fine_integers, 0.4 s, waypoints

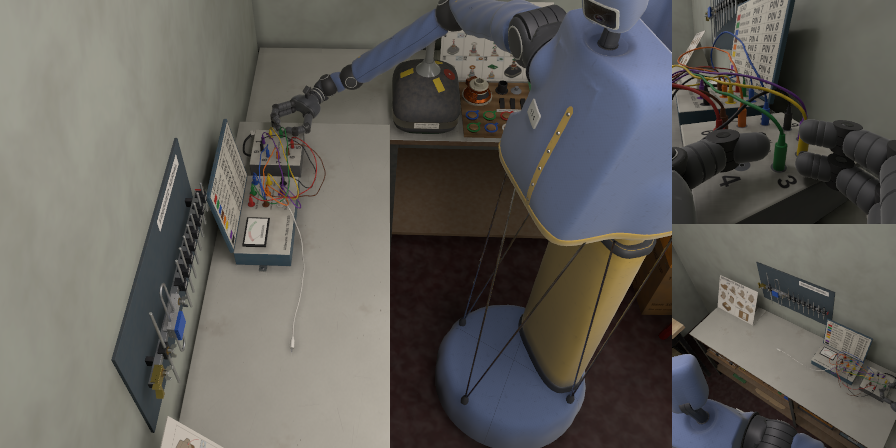R 685 -702 892, 78 63 -5, 63 -78 4, 22, tips 0 -23 159, 15 21 160, -15 21 160. Base. Camera 898 1048 2503, -14 -62 -77, -97 24 -2
68536,-70232,89154,-18797,-7127,-18134,2196,0,-2325,15882,1517,2132,16030,-1517,2109,16003,0,0,0

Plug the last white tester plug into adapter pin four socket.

66008,-66263,95551,-18591,-7933,-18147,2239,0,-2413,15912,1517,2155,15991,-1517,2216,16007,-5,4,4
